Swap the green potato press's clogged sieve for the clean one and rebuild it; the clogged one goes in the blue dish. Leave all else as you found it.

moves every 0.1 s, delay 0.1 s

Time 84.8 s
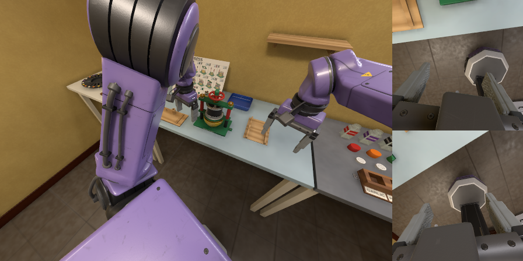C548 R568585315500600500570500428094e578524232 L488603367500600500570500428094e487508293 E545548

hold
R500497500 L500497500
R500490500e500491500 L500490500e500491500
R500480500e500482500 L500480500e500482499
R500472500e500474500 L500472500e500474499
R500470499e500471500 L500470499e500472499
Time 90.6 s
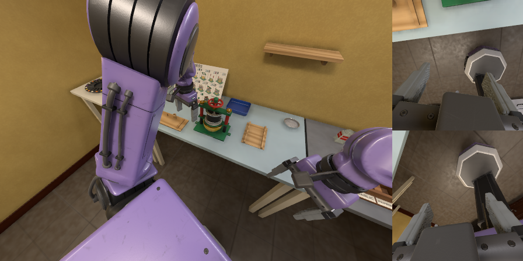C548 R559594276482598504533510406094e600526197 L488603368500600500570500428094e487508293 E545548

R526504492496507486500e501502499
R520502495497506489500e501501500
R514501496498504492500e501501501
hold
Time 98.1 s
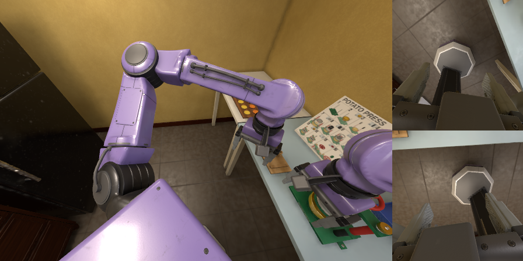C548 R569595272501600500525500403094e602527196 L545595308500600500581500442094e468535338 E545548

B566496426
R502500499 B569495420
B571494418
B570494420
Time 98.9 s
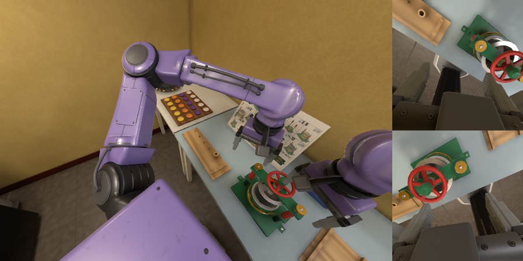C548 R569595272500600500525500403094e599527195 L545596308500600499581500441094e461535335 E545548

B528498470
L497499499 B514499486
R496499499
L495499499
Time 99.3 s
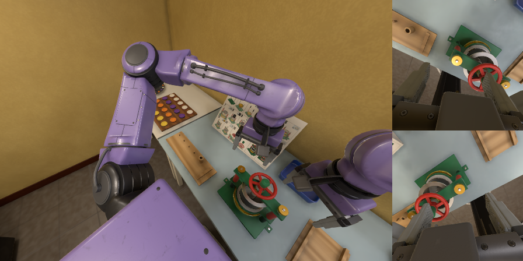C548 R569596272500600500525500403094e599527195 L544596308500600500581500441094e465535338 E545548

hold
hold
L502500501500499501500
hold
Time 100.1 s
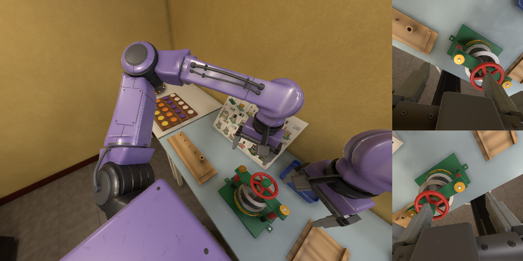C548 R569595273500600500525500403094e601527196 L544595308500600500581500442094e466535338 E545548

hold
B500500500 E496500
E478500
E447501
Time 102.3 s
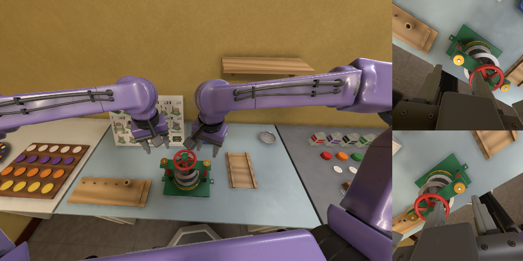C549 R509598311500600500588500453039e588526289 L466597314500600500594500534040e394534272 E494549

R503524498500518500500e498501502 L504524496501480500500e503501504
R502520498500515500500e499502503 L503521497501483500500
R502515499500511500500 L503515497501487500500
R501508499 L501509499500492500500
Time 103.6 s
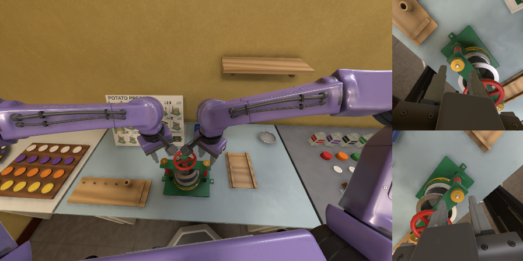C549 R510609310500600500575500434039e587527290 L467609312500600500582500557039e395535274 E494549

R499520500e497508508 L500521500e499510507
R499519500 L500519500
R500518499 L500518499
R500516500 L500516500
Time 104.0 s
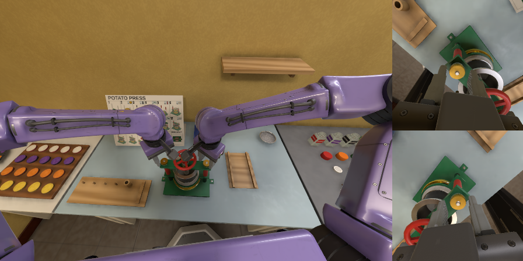C549 R509616310500600500575500434039e585529293 L468616312500600500582500557039e395538276 E494549

R500513500500500500481 L500513499500501500500
R500508500500498500500 L500508500500502500500
R499505500501494501500 L499504500500506500500
R499505500500481500500e505511506 L499503501500519500500e497509503
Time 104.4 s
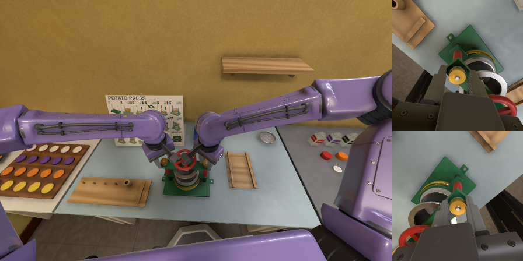C549 R509619310500600500576500435029e584530294 L467620312501600500583500556039e395539278 E494549

R499505500500466500500e508517509 L499501501500534500500
R500504500499448500500e511525512 L500500501500552500500
R500504501499436500500e512528513 L500500501501564500500
R500503501499428500490e512530513 L500500501501571500500
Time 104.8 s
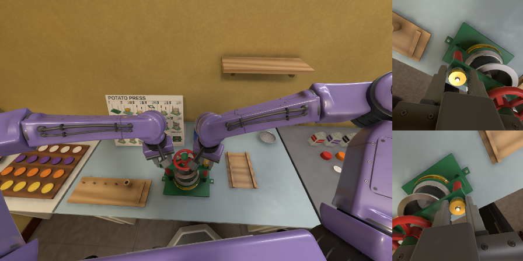C549 R509619310500600501597500477027e587536297 L467620312500600500599500511039e393545279 E494549

R500503501499425500500 L500500501500574500500
R499503501499424500500e509530512 L500500501500575500500e494525506
R499503501500424500500 L499500501500575500500
R499503501500424500500e507531510 L499501501500575500500e494526505
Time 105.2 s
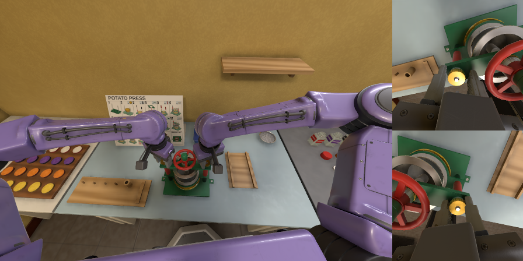C549 R509619310500600500588500547027e590543300 L468620313500600500582500443039e391551280 E494549

R499504501500424500500 L499501500500575500500
R499504501500424499500e504530508 L499501500500575500500e497525505
R498504501500424499500e503529508 L499500500500575500500
R498504500500424499500e503528507 L499500500500575500500
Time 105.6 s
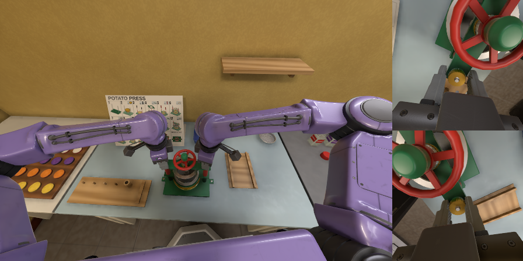C549 R509619310500600500513500599027e592554303 L467620312500600500502500400039e389561282 E494549

R498504500500424500500e502528506 L499500501500575500500
R498504500500424500500e502526505 L499501500500575500500
R498504500500424500500e501528505 L499501500500575500500
R498504500500424500500e501527504 L499501500500575500500
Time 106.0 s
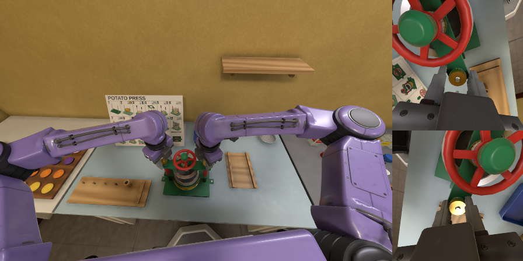C549 R509619310500600500444500583027e593559304 L467620312500600499434500425039e389566282 E494549

R498504499500424500500e499529504 L499500500500575500500
R499504499500424500500e498527503 L500500500500575500500
R499504499500424500500e498529503 L500500500500575500500
R499504499500424500500e498529502 L500500500500575500500e502517501
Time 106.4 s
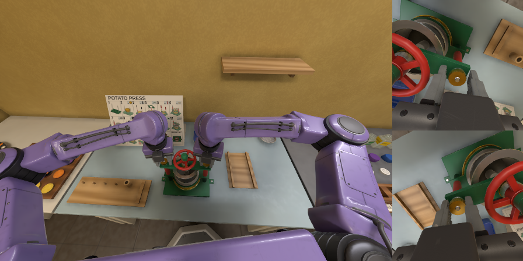C549 R509619310500600500400500503027e593569305 L468620312500600500400500509039e389576283 E494549

R499504499500425500500e497529502 L499500500500574499500e504526500
R499504499500430500500e496527501 L499500500500569499500
R500504499500438500500e497524500 L500500500500560500500
R500504499500457500500e497517500 L500500500500541500500
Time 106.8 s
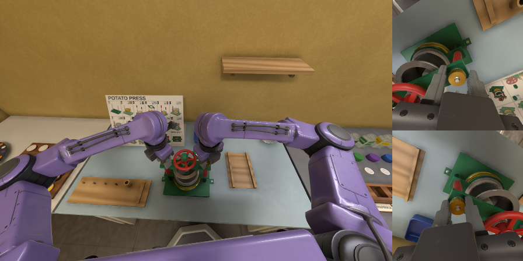C549 R509619310500600500422500438027e593576306 L467620312500600500430500571039e390581283 E494549

Re498510500
L500500500500508500500
hold
hold
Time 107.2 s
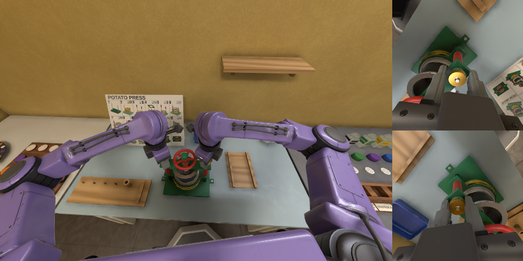C549 R509618310499600500442500418027e592578306 L467619312500600500452500588039e391585284 E494549

hold
R500503499500502500512 L500499501500497500481
R500502499500506500500 L500498501500493500500
R500501500500519500500 L500498501500480500500
R500498500501534500500e501487500 L500498500500465500500
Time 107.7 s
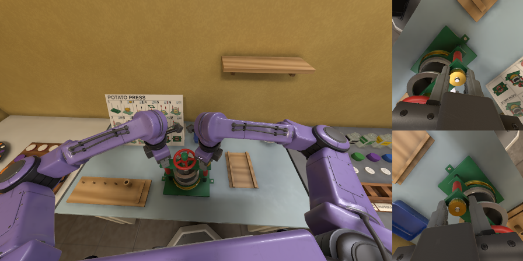C549 R509619310500600500440500420039e592578306 L467619312500600500449500586028e391584284 E494549

R500498500500551500500 L500498500500448500500
R500499500500563500500e502480500 L500498500500436500500e496476499
R501500500500571500500 L500498500500428500500
R501500500500574500500e502476498 L500498500500426500500e498477498
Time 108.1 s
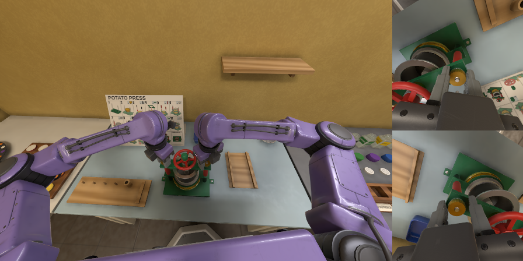C549 R509619310500600500407500464039e593572306 L468620312500600500411500546028e390577283 E494549

R501500500500575500500 L500498500500425500500
R500500500500575500500e501476497 L500498500500425500500e497477499
R500500500500575500500 L500498500500425500500
R500500500500575500500e499476497 L500498500500425500500e501477498
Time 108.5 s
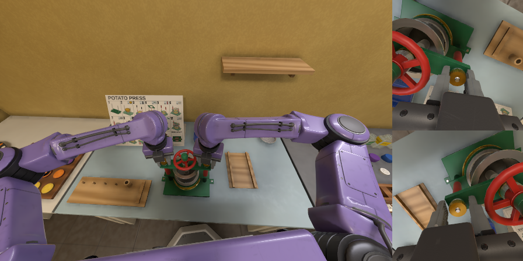C549 R509620310500600500406500535039e593566305 L468620312500600500403500475028e389572283 E494549

R500499500500575500500 L500498500500425500500
R500499500500575500500e498477496 L500498500500425500500e502478498
R500500500500575500500 L500499500500425500500
R500500500500575500500e497477494 L500499500500425500500e502477498
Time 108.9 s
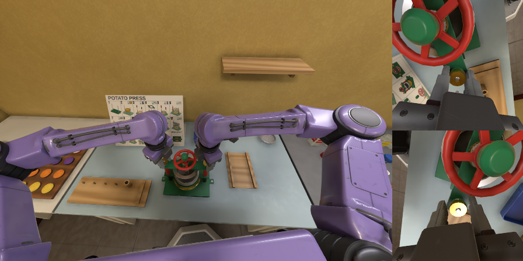C549 R509620310500600500474500596039e593556303 L468620312500600500464500407028e389563282 E494549

R500500500500575500500 L500499500500425500500
R500500500500575500500e496475493 L500499500500425500500e504477497
R500500500500575500500 L500499500500425500500
R500500500500575501500e494475492 L500499500500424500500e505477496
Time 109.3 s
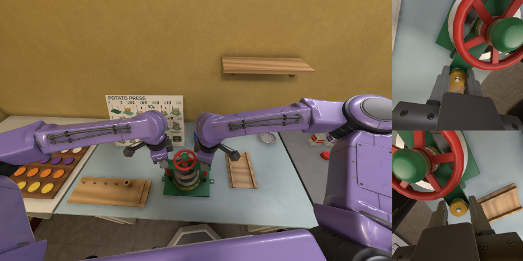C549 R509620310500600500545500589039e591549302 L468620312501600500535500406028e390556281 E494549

R500499500500575500500e493474491 L500499500500424500500
R500499500500575500500 L500499500500425500500
R501499500500575500500e490473489 L500499500500425500500e508475495
R501500500500574500500 L500499500500426500500
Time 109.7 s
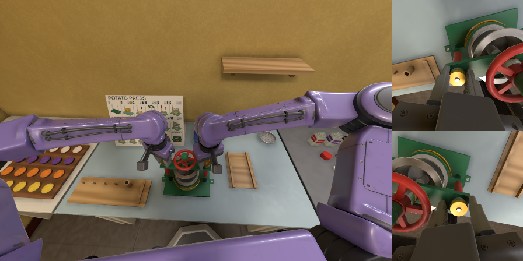C549 R509620310500600500599500516039e588538298 L468620312500600501596500474028e392547279 E494549

R501500500501569500500e490475488 L500499500500431500500e509477494
R500500500500560500481 L500499500500440500511
R500499500500540500500 L500499500500460500500
R500499500500517500500 L500498500500483500500
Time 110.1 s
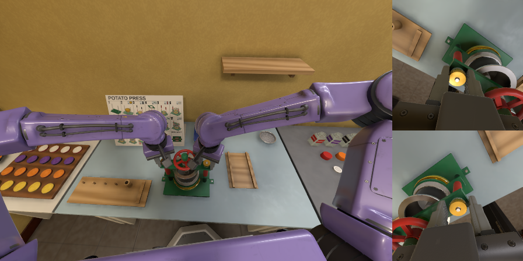C549 R509620310500600500587500450037e585532295 L467620312500600500592500540039e395541278 E494549

R500499500500489500500e504505503 L500499500500511500500e497505501
R500499500500467500500 L500500500500533500500
R500499500500448500500e512522511 L500500499500552500500e490521505
R500499500500436500490 L500500500500564500500
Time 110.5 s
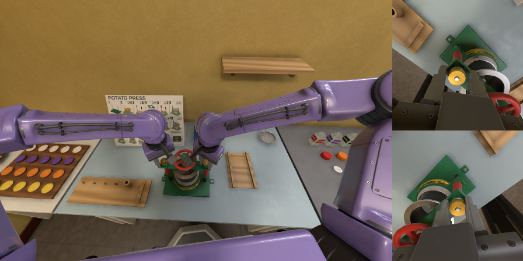C549 R509620310500600500585500447027e585532295 L467619312500600500590500544039e395540278 E494549

R499499500500429500500e513529512 L500500499500571500500e490527506
R499499500500426500500 L500500500500574500500
R499499500500425500500e510530511 L500500500500575500500e492527506
R499499500500425500500 L499500500500575500500
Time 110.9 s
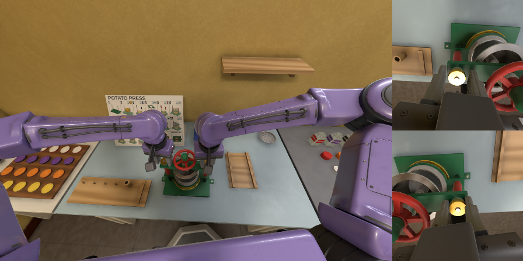C549 R509619310500600500598500518027e589540298 L467619312500600500596500472039e392548279 E494549

R499499500500425500500e508529510 L499500500500575500500e495526505
R499499500500425500500 L499501499500575500500
R499499500500425500500e505528508 L500500499500575501500e497525505
R499499500500425500500 L499500500500575501500
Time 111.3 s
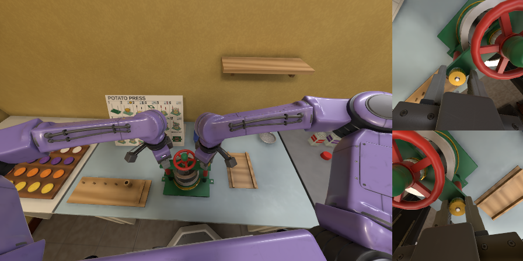C549 R509620310500600500543500590027e592551302 L467620312500600500533500406039e389558281 E494549

R499499500500425500500e503528507 L500500500500575500500e499525503
R499499500500425500500 L499500500500575500500
R498500499500425500500e501527506 L500501499500575500500e499525502
R498500499500425500500 L500500499500575500500
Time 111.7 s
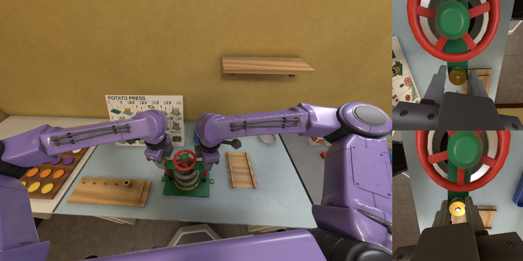C549 R510620310500600500472500596027e593557303 L467619312500600500462500408039e389563282 E494549

R499500499500425499500e499527505 L500500499500575500500e501525503
R499500499500424499500 L499500500500575500500
R499500499500424499500e498528504 L499500500500575500500e501526502
R499500499500424499500 L500500499500575500500
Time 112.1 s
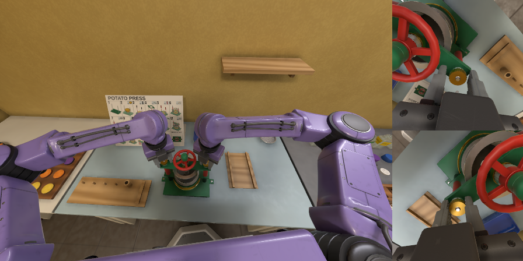C549 R510620310500600500406500534027e593568305 L467620312500600500403500477039e389573283 E494549

R499500499500425499500e497526502 L500500499500575500500e502525501
R499500499500426500500 L500500499500574500500
R499500499500431500500e496525501 L500500500500569500500e504524501
R499500499500439500500 L500500500500560500500
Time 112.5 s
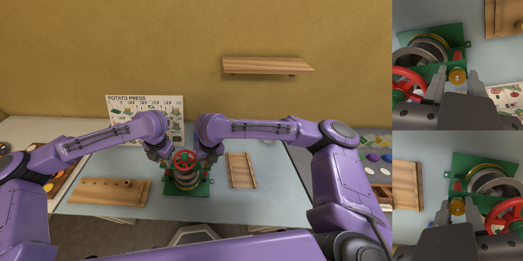C549 R509619310500600500408500462027e593574305 L467619312500600500412500548039e390579283 E494549

R499500499500458500500 L500500500500541500500
L500500500500522500500
hold
L500500499500502500500
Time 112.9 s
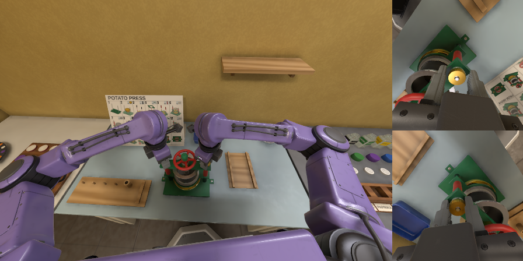C549 R509619310500600500441500419027e592579305 L467619312500600500450500586039e391584283 E494549

hold
hold
R500500499500502500512 L499500500500498500481
R500500499500506500500 L499500500500494500500
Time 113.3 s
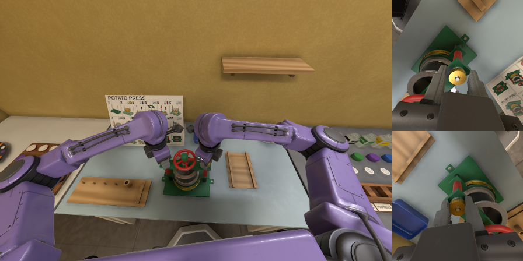C549 R509619310499600500442500418027e592579306 L468619312500600500451500587039e391584284 E494549

R500500500500519500500e500495500 L499500499500481500500e498496499
R500500500500534500500 L499500499500466500500
R500500500500551500500e501483500 L499500499500448500500
R499499500500564500500 L499500499500435500500
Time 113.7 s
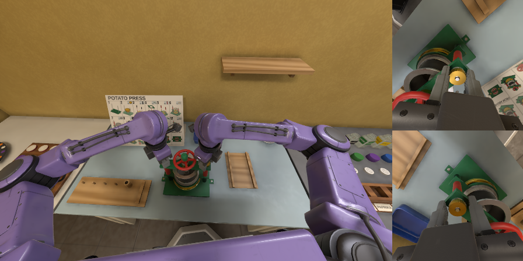C549 R509620310499600500425500434039e592576305 L467620312500600500433500574029e390581283 E494549

R500499500500571500500e502476499 L499500499500428500500e494477498
R500499500500574500500 L499500499500425500500
R500499500500575500500e501476498 L499500499500424500500e497478498
R500500500500575500500 L500500499500424500500
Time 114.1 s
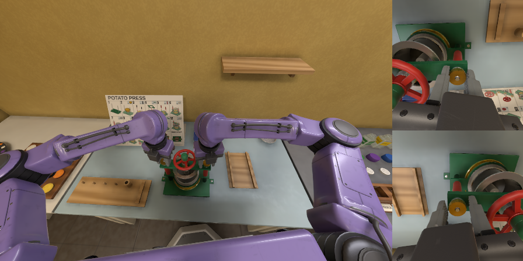C549 R509620310500600500400500505039e593568305 L467619312500600500400500506029e389573283 E494549

R500499500500575500500e500476497 L500500499500424500500e498478498
R500500500500575500500 L500500499500424500500
R500499499500575500500e498476496 L500500499500424500500e499476497
R500500499500575500500 L500500499500424500500e501476497
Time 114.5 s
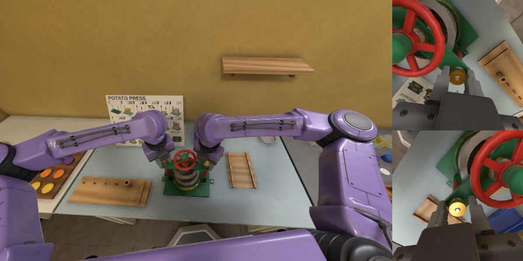C549 R509620310500600500437500577039e593560304 L467620312500600500429500430029e389566282 E494549

R500500500500575500500 L500500499500425500500
R500500500500575500500e497475494 L500500499500425500500e501478497
R500499500500575501500 L500500499500425500500
R500499500500575501500e496476493 L500500499500425500500e503479496
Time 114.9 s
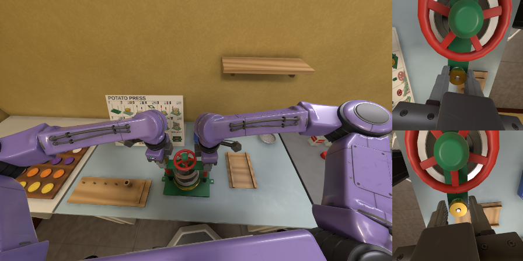C549 R509620310500600500515500599039e592552302 L467619312500600500505500400029e389558281 E494549

R500499500500575501500 L500500500500425500500
R500500500500575500500e493475492 L500500500500425500500e505478496
R500500500500575500500 L500500500500425500500
R500500500500575500500e491474491 L500500500500425500500e507477495
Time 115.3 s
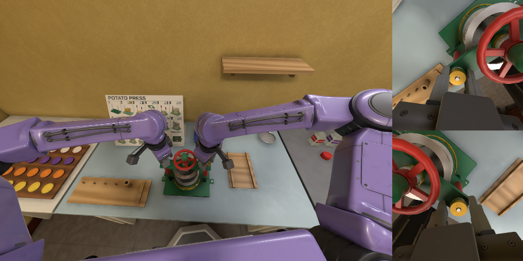C549 R509619310500600500578500563039e591545300 L467619312500600500570500429029e390552280 E494549

R500499500500575500500 L500500500500425500500
R500499500500574500500e490473488 L500500500500425500500e508476495
R500500500500569500500 L500500500500430500500
R500500500500560501481e490478489 L500500500500439500510e508481495
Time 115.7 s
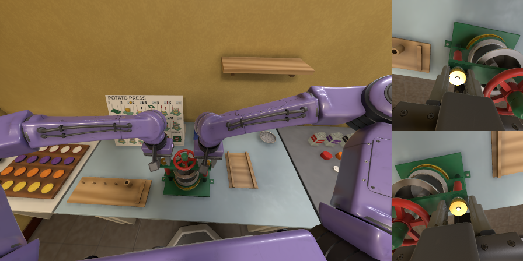C549 R509619310500600500599500485039e587536297 L467619312500600500600500504029e393544279 E494549

R500500501500540501500 L500500500500460500500
R500499500500517501500 L500500500500484500500
R500499500500489500500 L500499501500511500500
R500499500500467500500e508514507 L500499501500533500500e494512503
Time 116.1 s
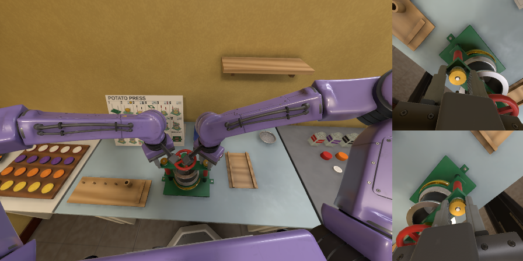C549 R509620310500600500577500437027e584530294 L467619312500600500584500555039e395539277 E494549

R500499500500448500490 L500499500500552500500
R500499500500436500500e512528513 L500500500500564500500e490524505
R500499500500429500500 L500500499500571500500
R499499500500426500500e511530512 L499500500500574500500e491527506
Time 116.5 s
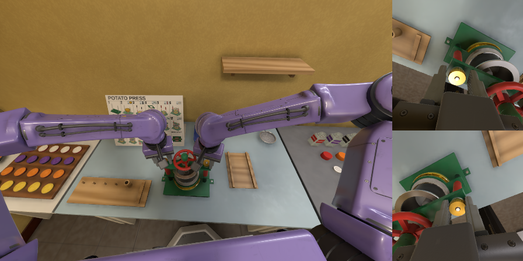C549 R509619310500600500599500487027e588538297 L467619312500600500600500502039e392546279 E494549

R499499500500425500500 L500500500500575500500
R499499500500425500500e508529511 L500500500500575500500e493527505
R499499500500425500500 L500501500500575500500
R499499500500425500500e506529509 L499501499500575500500e495526504
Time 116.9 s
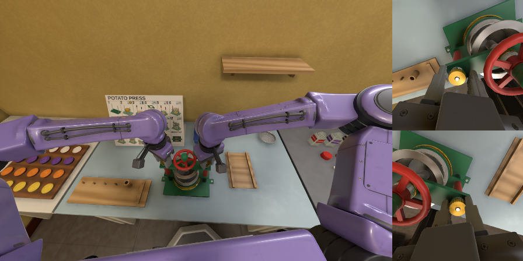C549 R509619310500600500582500557027e590544300 L467619312500600500576500435039e390552280 E494549

R499499500500425500500 L499500499500575500500
R498499500500425500500e503528508 L499500499500575500500e496525503
R498499500500425500500 L499500500501575500500
R498499500500425500500e501527506 L500500500501575500500e498524504
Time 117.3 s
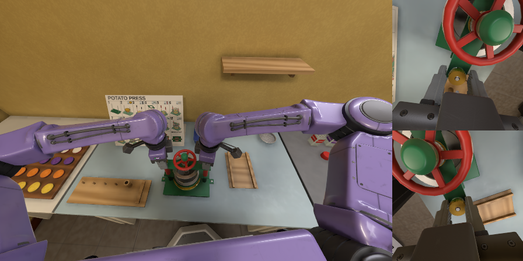C549 R510619310500600500513500599027e593553302 L467619312500600500502500400039e389559281 E494549

R498500500501425500500 L499500500500575500500
R498500499501424500500e501527505 L499500499500575500500e500524502
R498500499500424500500 L499500499500575500500
R498500499500424500500e500526504 L500501499500575500500e500526503
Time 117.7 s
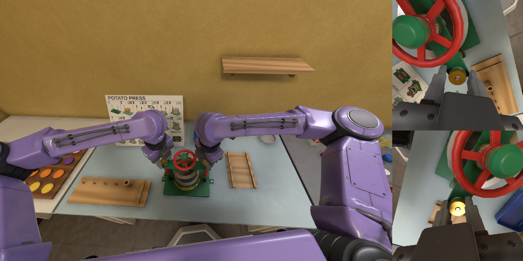C549 R509619310500600500435500576027e593561304 L467619312500600500427500431039e389567282 E494549

R499500499500425500500e500526503 L500500500500575500500
R499500499500425500500 L500500500500575500500
R499500499500425500500e498527503 L500500500500575500500e504525502
R499500499500426500500 L500500499500574500500
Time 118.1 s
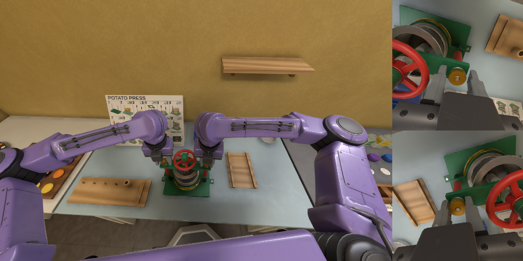C549 R510619310500600500400500503027e593569305 L467619312500600500400500508039e389575283 E494549

R499500499500430500500e496527501 L500500499500569500500e504524501
R499500499500439500500 L500500499500561500500
R500500499500458500500 L500500500500541500500
L500500500501522500500
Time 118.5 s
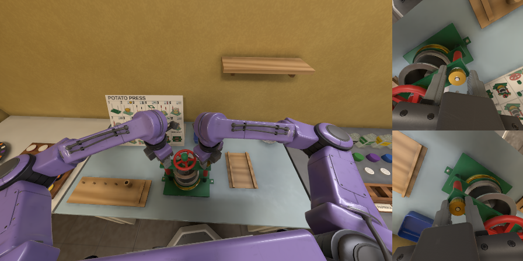C549 R509619310500600500433500426027e592578306 L467619312500600500441500581039e391583283 E494549

R500500499500492500500
L500500499500502500500
hold
L500500500
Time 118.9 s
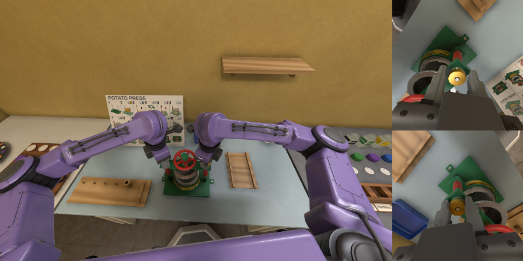C549 R509619310500600500442500418027e592579306 L467619312500600500451500587039e391584283 E494549

hold
R500500499500501500512 L500500500500498500481
R500500499500503500500 L500499500500497500500
R500500500500512500500 L500499500501488500500
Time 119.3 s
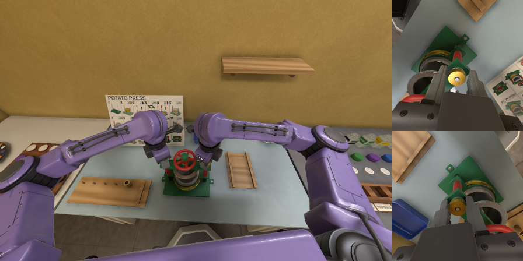C549 R509619310500600500442500418039e592579306 L467619312500600500451500587029e391584283 E494549

R500499500500526500500e501493500 L500499500501474500500e499493500
R500499500500543500500 L500499500501456500500
R500499500500558500500 L500499500500441500500
R500500500500568500500e503477499 L500499500500432500500e496477499
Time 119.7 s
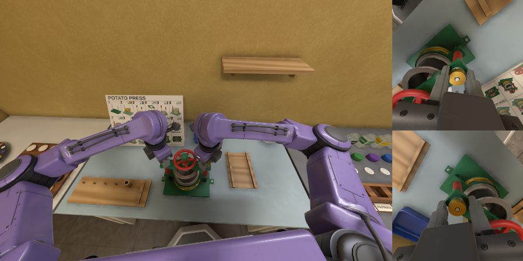C549 R509619310500600500425500433039e592577306 L468619312500600500433500574029e390582283 E494549

R500500500500573500500 L500499500500427500500
R501500500500575500500e502477498 L500499500500426500500e498477498
R500500500500575500500 L500499500500425500500
R500500500500575500500e501476497 L500499500500425500500e498477498
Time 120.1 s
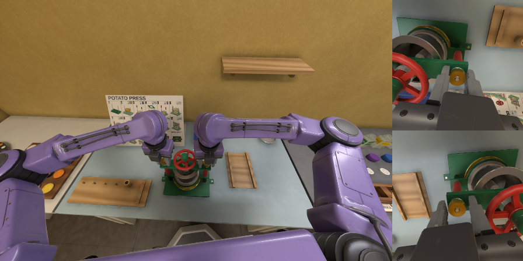C549 R509619310500600500400500505039e593569305 L468619312500600500400500505029e389574283 E494549

R500500500500575500500 L500499500500425500500
R500499501500575500500e500476496 L500499500500425500500e500478498
R500499500500575500500 L500499500500425500500
R500499500500575500500e498476495 L500499500500425500500e501478497
